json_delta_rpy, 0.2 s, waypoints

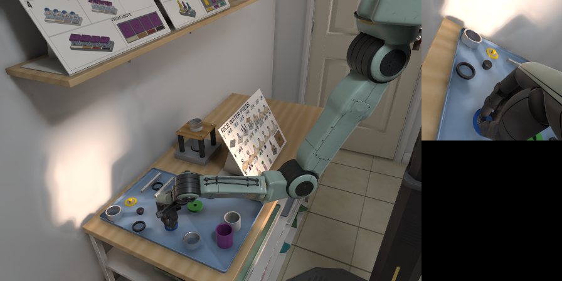R 554 375 50, 0 0 -100, 96 -29 0, 5, tips 19 42 148, 31 65 149, 8 66 149, -13 51 69. Base. Camera -70 902 877, 53 -66 -53, -80 -59 -6

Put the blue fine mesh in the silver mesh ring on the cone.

{"arm": {"position": {"x": 7.5, "y": -29.4, "z": 26.9}, "rotation": {"roll": 0.0, "pitch": 0.1, "yaw": 0.0}, "grip": 0.00, "thumb": {"thumb_x": 1.0, "thumb_y": 3.6, "thumb_z": -1.5}, "index": {"index_x": -0.3, "index_y": -2.3, "index_z": -0.8}, "middle": {"middle_x": 0.1, "middle_y": -1.6, "middle_z": -0.9}, "ring": {"ring_x": 0.0, "ring_y": 0.1, "ring_z": 0.0}}, "base": {"forward": -0.1, "left": 0.0, "turn_left": 0.0}}
